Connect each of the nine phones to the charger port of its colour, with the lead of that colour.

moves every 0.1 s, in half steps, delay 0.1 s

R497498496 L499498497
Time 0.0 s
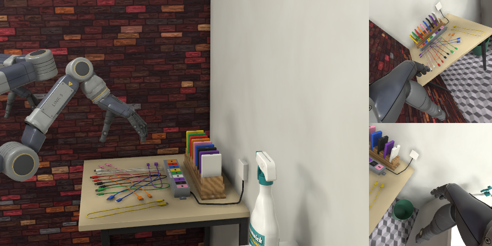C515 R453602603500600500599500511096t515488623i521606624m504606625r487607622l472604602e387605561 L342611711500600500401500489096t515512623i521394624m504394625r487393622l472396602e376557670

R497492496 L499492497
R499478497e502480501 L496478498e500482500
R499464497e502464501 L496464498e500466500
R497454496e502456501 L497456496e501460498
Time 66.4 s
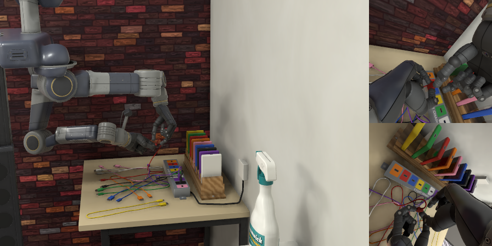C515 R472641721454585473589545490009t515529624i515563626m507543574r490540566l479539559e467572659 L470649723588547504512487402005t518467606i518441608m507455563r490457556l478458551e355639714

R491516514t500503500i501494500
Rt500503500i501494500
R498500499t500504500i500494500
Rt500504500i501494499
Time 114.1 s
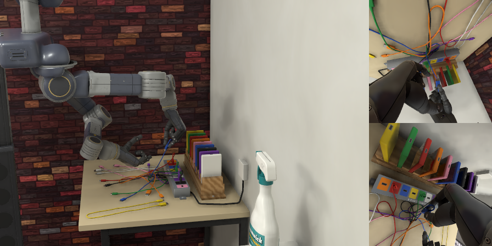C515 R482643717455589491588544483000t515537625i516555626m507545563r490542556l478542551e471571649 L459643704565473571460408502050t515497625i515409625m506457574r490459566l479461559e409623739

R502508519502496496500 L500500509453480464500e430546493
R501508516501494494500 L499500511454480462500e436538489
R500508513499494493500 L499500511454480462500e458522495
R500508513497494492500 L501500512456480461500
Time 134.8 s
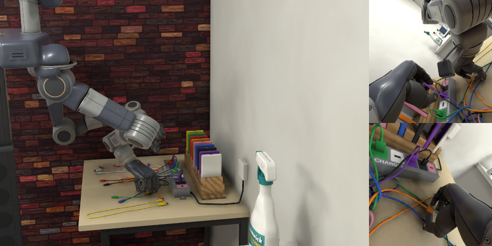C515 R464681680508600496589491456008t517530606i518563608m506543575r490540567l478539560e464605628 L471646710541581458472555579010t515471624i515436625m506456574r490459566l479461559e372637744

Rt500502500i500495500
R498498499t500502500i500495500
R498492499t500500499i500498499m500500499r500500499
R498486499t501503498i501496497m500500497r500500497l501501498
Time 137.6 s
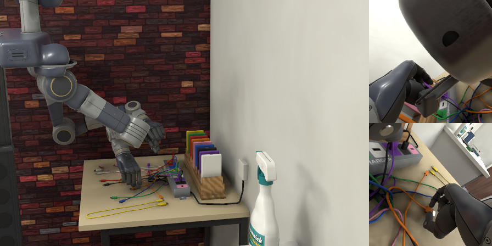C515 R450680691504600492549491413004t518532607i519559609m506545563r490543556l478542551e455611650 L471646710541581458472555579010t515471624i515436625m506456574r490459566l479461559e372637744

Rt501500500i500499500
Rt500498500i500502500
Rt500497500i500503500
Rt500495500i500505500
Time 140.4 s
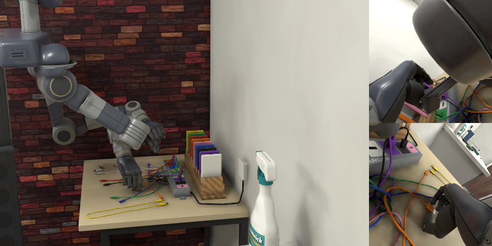C515 R451682690504600492547491412012t517528606i517566608m506543574r490540566l479539559e455612648 L471646710541581458472555579011t515472624i515435625m506456574r490459566l479461559e372637744

Rt500502500i500495500
Ri500495500
Rt500502500i500495500
Rt500499500i500499499
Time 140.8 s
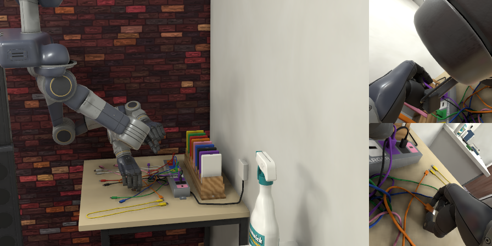C515 R451682689504600492547491412005t517531606i518560608m506543574r490540566l479539559e455612648 L471646710541581458472555579017t515476624i516431625m506456574r490459566l479461559e372637744

Rt501502499i501497498m500500498r500500498l500500499
Rt501506498i501494496m500500497r500500497l500500497
Rt501506497m500500497
R499496497t500507497i501492496m500500497r500500497
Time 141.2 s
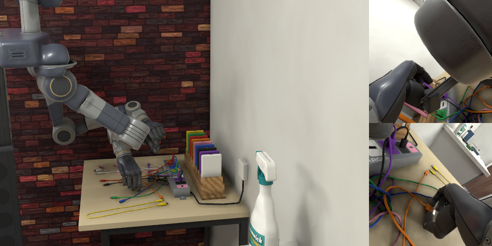C515 R451682689504600492547491412004t518532606i518559608m506543573r490540564l479539558e455612648 L471646710541581458472555579017t515476624i516431625m506456574r490459566l479461559e372637744

R499488497m500500497r500500497l501501498
R498478499m500500497l501501498
R498468499m500500497r500500497l501501498e513484502
R501462498m500500497l500500498e522470506 L495496511501498498500
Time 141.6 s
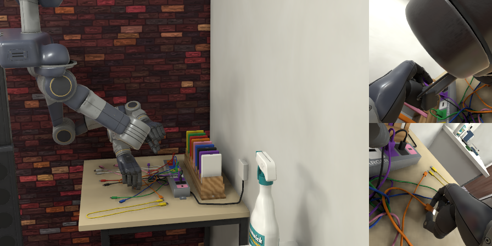C515 R451680689504600492547491412004t518533606i518560608m506543569r490540561l479540555e455611648 L471646710541581458472555579017t515476624i516431625m506456574r490459566l479461559e372637744

R504458495m500500497r500501497l500500498e530458508 L491494533504492497500
R507462495505490504500e532456493 L482490565511484492500
R510474494510470516500m500501497l500501498e533464467 L473482594520478485500
R511486492513454524500r499501498e534468448 L464476594533482482500
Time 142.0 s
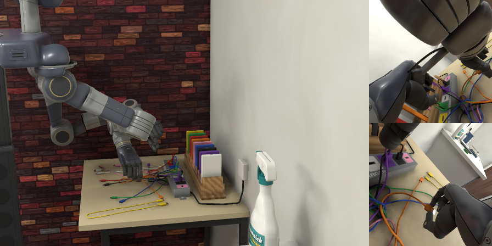C515 R452672689503600494550493414004t518533606i518560608m507543565r490541558l479540553e461604648 L469645718546581464469553579017t515476624i516431625m506456574r490459566l479461559e369638742

R511490492516448527500e532468438 L462476570544492483500
R511492496517446530500e529468434 L466476544553502486500
R512494499516446532500m500501499r500502499l500501499e523470433 L468478520558510490500
R512494499514446531500e518472435 L471482500561514494500
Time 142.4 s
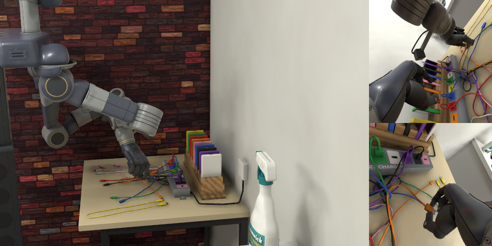C515 R453669688484599502577514438004t518533606i518560608m507544563r490542556l478541551e468597635 L462640735559580493468531590017t515476624i516431625m506456574r490459566l479461559e364639737

R509492500512448530500e511474439 L473484483563518497500
R506492501512448530500e508478446 L473484469562520501500e506496516
R507492503513446528500e505480453 L472484458561518503500e511496523
R507492503511446528500e502484463 L473486441560518504500e521494526
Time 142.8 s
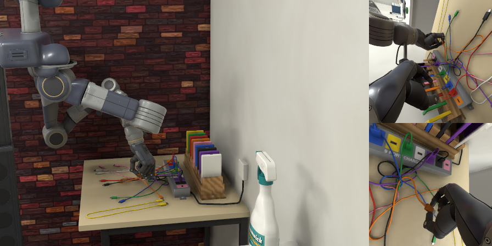C515 R455668689460592501589538474005t518533606i518560608m506545562r490543556l478542551e471591622 L457636734562575522481488597017t515476624i516431625m506456574r490459566l479461559e364639738

R506490505509446527500 L474486425557518505500
R505490507508446526500 L473488407548514505500
R504490506508446524500 L475490395538510505500
R503490508510446520500 L482492385525508503500
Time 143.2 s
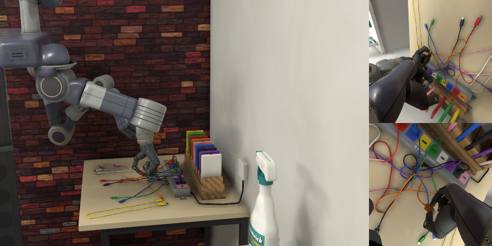C515 R456666689445582487581557513005t518533606i518560608m506545562r490543556l478542551e471588616 L451633718564564543494448585017t515476624i516431625m506456574r490459566l479461559e372637744

R503490508508444520500e503496508 L491498376513506502500
R500486509510444520500e504496515 L498508388
R499484511511444519500 L511520426499502502500
R497484512513444519500 L515520463
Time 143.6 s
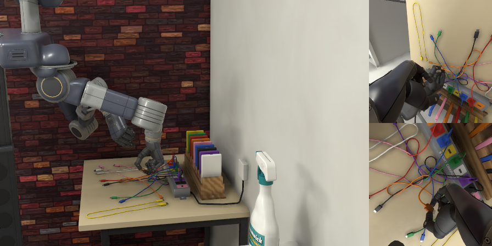C515 R457663691441575469559566546005t518533606i518560608m506545562r490543556l478542551e471588617 L449633694565559548498438578017t515476624i516431625m506456574r490459566l479461559e395631743

R497484512513444519500 L508512488
R497484512513444519500
R497482512512444521500e500504538
R497482512511444523500e501498545
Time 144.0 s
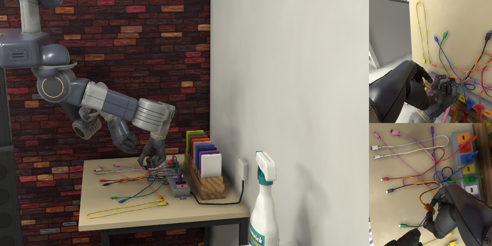C515 R457660692447570452524567571005t518533606i518560608m506545562r490543556l478542551e471590622 L452636689565560548499438579017t515476624i516431625m506456574r490459566l479461559e397630741

R497482512511444523500
R494482513511444523500
R492482512510444525500
R493482510508444526500
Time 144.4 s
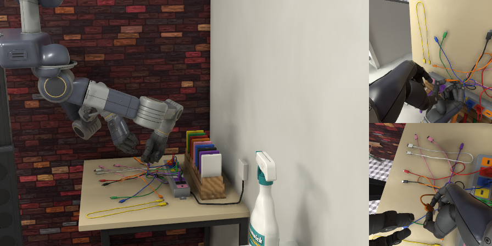C515 R457656694458566438481561577005t518533606i518560608m506545562r490543556l478542551e471590632 L452636689565560548499438579017t515476624i516431625m506456574r490459566l479461559e397630741

R493482510508442526500
R493482510508442524500e484492575
R491482509508440524500e482486575
R492484507506446520500
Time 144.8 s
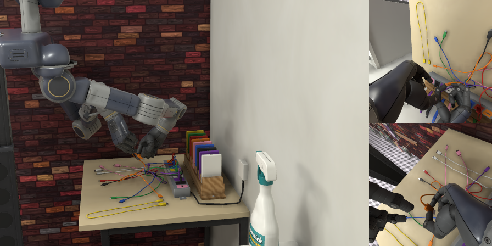C515 R456652697475564427440549563005t518533606i518560608m506545562r490543556l478542551e468590647 L452636689565560548499438579017t515476624i516431625m506456574r490459566l479461559e397630741

R495488506504460515500
R496492503502476510500
hold
hold
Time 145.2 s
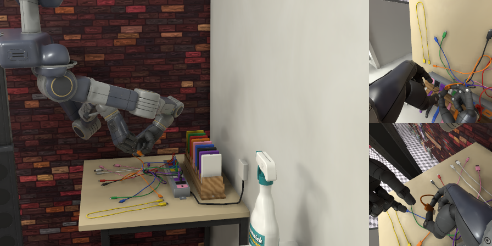C515 R456649698490564424418538543005t518533606i518560608m506545562r490543556l478542551e464589657 L452636689565560547499438579017t515476624i516431625m506456574r490459566l479461559e397630741

R499498497500500500500
hold
L500502504496500500500
R496500498 L505508513486500498500
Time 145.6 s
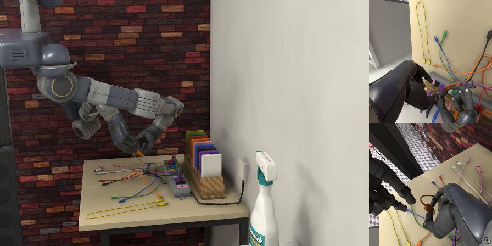C515 R456649698490564424417537542005t518533606i518560608m506545562r490543556l478542551e464589658 L452636689565560547499438579017t515476624i516431625m506456574r490459566l479461559e397630741

L510512520478500496500
L511512523476500495500
L508508520481500498500
L503504508490500497500
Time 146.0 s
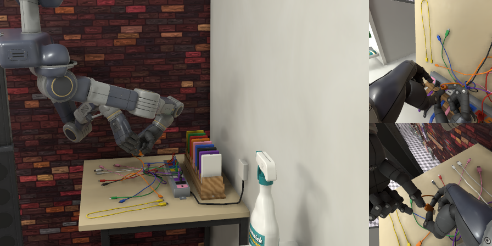C515 R456649698490564424417538542005t518533606i518560608m506545562r490543556l478542551e464589658 L454639693566564539498450587017t515476624i516431625m506456574r490459566l479461559e385635743

hold
hold
hold
L496516509502498501500t500496500i499503500
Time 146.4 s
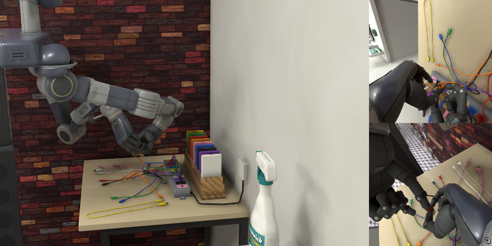C515 R456649698490564424417538542005t518533606i518560608m506545562r490543556l478542551e464589658 L455639694567565536497454589017t515476624i516431625m506456574r490459566l479461559e380636742

L494532517
L491530514502500501500i500503500
L491516509t500497500i500504500
L496506505t500497500i500504500
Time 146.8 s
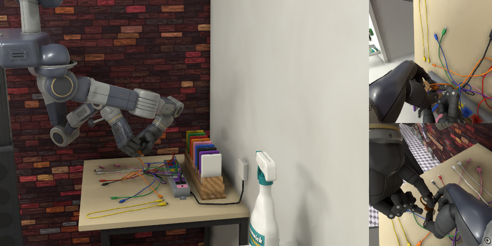C515 R456649698490564424417538542005t518533606i518560608m506545562r490543556l478542551e464589658 L454644697566566537497453588012t515472624i515434625m506457574r490459566l479461559e373638739

Li500504500
Lt500497500i501504500
Lt500497500i501504500
Li501504500
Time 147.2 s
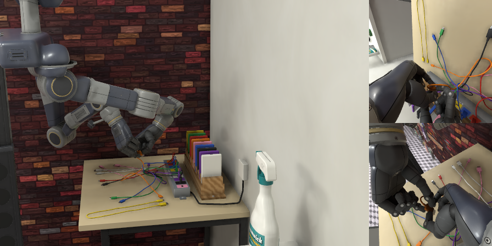C515 R456649698490564424417538542005t518533606i518560608m506545562r490543556l478542551e464589658 L453645697566565537497453588007t515469624i515438625m506457574r490459566l479461559e371639738

Lt500497500i500504500
Lt500497500i500504500
Lt500497500i500504500
Lt499497500i500504500
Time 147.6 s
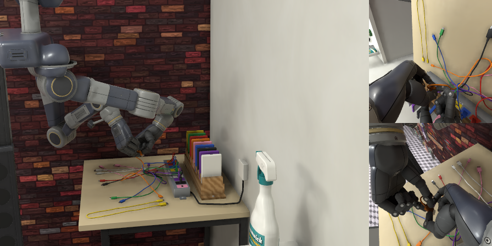C515 R456649698490564424417538542005t518533606i518560608m506545562r490543556l478542551e464589658 L453645697566565537497453588001t515466624i516443625m506457574r490459566l479461559e371639738

Lt500501500i500502500
Lt500496499i501505498
Lt501491497i501508496m500500497r500500497l500500498
L498500499t501488496i502510496
